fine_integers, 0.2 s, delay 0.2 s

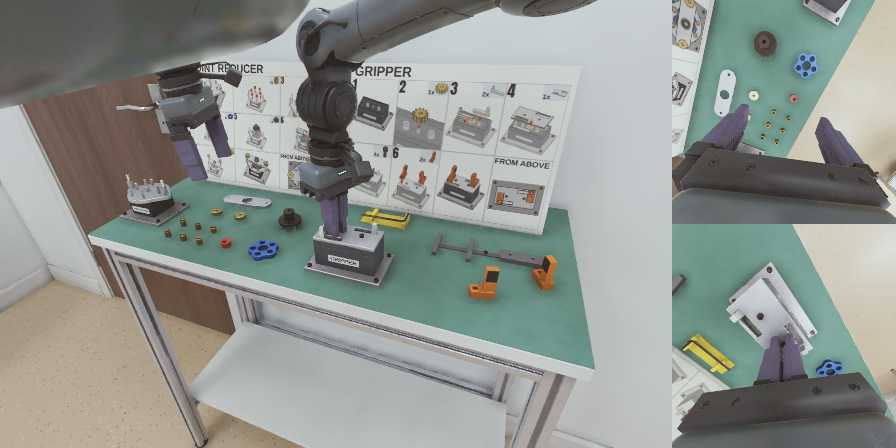R 459 49 77, 1 0 -100, -90 44 -1, 7. L 458 291 169, 4 -13 -99, -97 -24 -1, 94. Base. Camera -35 -183 415, 77 36 -52, 39 -92 -5
45869,4890,7735,-16616,26637,-97,738,45791,29129,16944,24104,-18893,1713,9400,0,0,0

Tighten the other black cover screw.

45873,4887,7842,-8656,30194,4,8,45806,29120,16950,24103,-18892,1716,9400,-2,-9,0
